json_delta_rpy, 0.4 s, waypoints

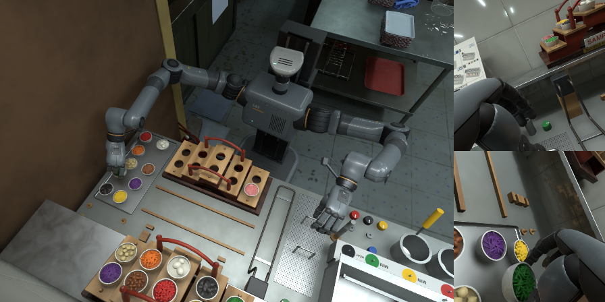R 696 -407 865, 25 -23 -94, 76 65 4, 33, tips 16 11 124, 26 77 125, 6 44 66, -13 42 58. L 552 345 980, 44 -19 -88, -89 -21 -41, 36, tips 17 -20 124, 26 -73 125, 6 -73 125, -15 -73 121. Base. Camera 980 220 1869, -49 -25 -84, -49 87 3

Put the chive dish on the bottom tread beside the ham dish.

{"right": {"position": {"x": -55.6, "y": 112.8, "z": 77.3}, "rotation": {"roll": 0.2, "pitch": 0.1, "yaw": 0.5}, "grip": 0.19, "thumb": {"thumb_x": 0.6, "thumb_y": 6.6, "thumb_z": -0.2}, "index": {"index_x": -0.9, "index_y": -6.2, "index_z": -0.8}, "middle": {"middle_x": 0.0, "middle_y": 0.0, "middle_z": 0.6}, "ring": {"ring_x": 0.1, "ring_y": 0.1, "ring_z": -0.1}}, "left": {"position": {"x": -0.6, "y": 0.6, "z": 0.1}, "thumb": {"thumb_x": 0.1, "thumb_y": -0.1, "thumb_z": 0.0}, "index": {"index_x": -0.3, "index_y": -0.5, "index_z": 0.0}, "middle": {"middle_x": 0.0, "middle_y": -0.1, "middle_z": 0.0}, "ring": {"ring_x": -0.2, "ring_y": 0.3, "ring_z": 0.2}}}
